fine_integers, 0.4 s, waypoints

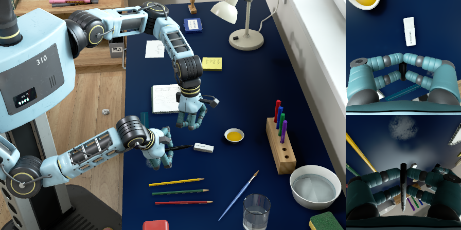R 420 206 83, -1 59 -80, -61 64 48, 7, tips 19 -11 109, 19 12 109, -19 12 109, -19 -12 109. L 395 353 61, 10 -7 -99, 27 -96 9, 0, tips 19 6 108, 19 -7 108, -19 -11 108, -19 11 108. Camera 1162 -536 1150, -52 54 -66, 74 67 -4
42001,20562,8332,-9062,26635,8809,670,1857,-1101,10901,1857,1189,10886,-1857,1152,10865,-1857,-1166,10880,39460,35311,6110,30292,4281,1424,0,1857,644,10831,1857,-664,10828,-1857,-1147,10843,-1857,1146,10810

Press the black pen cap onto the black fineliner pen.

42039,20738,8361,-8720,26670,8961,0,1857,-1001,10816,1857,909,10695,-1857,880,10676,-1857,-879,10676,48968,31110,10938,28179,4956,4317,0,1857,552,10760,1857,-518,10735,-1857,-985,10758,-1857,1016,10737
